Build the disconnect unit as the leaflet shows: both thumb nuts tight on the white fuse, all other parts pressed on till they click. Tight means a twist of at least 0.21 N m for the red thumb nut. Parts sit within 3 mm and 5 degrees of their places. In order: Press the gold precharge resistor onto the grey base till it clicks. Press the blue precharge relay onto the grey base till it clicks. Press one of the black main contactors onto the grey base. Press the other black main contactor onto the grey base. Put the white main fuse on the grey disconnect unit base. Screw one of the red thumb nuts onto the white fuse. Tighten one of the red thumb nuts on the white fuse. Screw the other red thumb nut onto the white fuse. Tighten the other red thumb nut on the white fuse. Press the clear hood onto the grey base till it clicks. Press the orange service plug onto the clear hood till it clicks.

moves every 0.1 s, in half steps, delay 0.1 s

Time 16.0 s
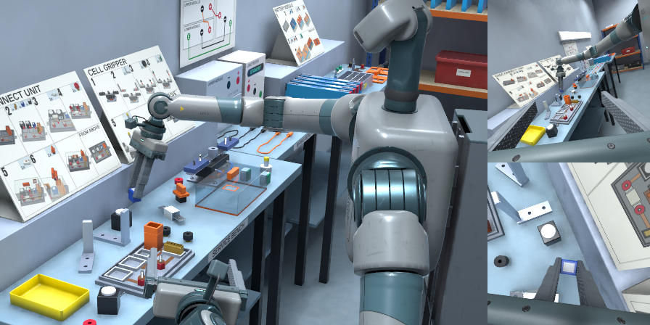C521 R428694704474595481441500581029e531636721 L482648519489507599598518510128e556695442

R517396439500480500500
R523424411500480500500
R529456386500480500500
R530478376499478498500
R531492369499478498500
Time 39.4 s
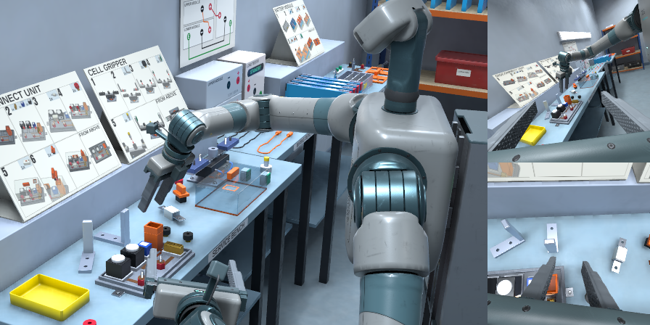C521 R447689669464589527561501579052e526636718 L482648519489507599598518510128e556695442

R531500630500518500500
R531500630502518499500
R532506624502518499500e575480540
R528534602502518499500
R521566575500518500500
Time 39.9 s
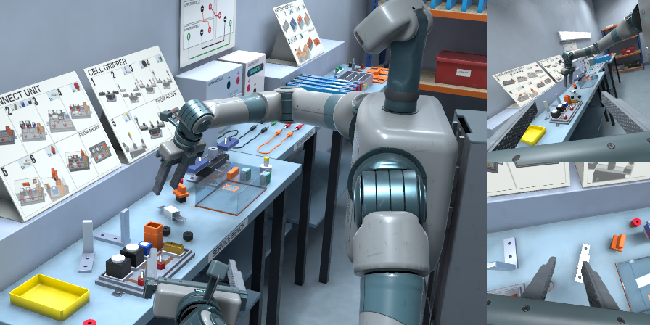C521 R453690697468589532571500570052e543633728 L482648519489507599598518510128e556695442

R512582542500514500500
R505576519501510502500
R504550505
hold
hold
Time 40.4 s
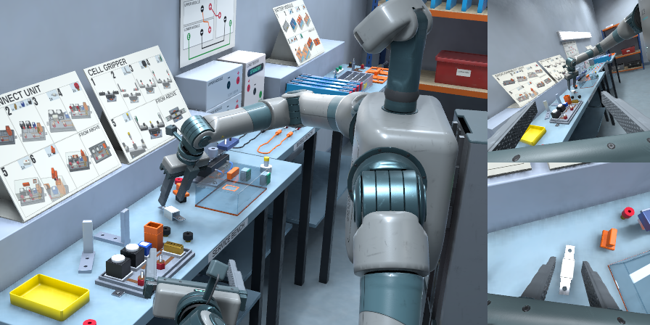C521 R455704705471589534577500564052e546638728 L482648519489507599598518510128e556695442

hold
hold
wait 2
R499498498
hold
hold
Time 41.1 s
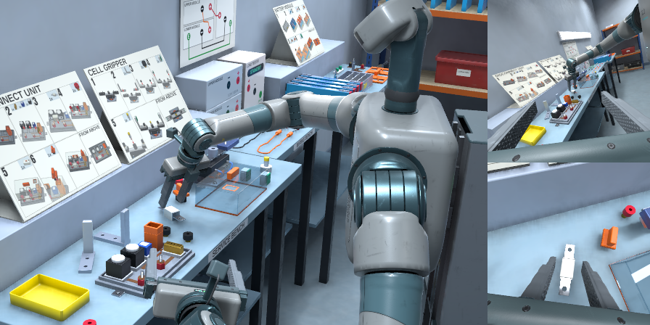C521 R455705704471589535577501564052e545638728 L482648519489507599598518510128e556695442

R501498498
hold
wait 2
R502516499499500498494
R502536499
R504546499
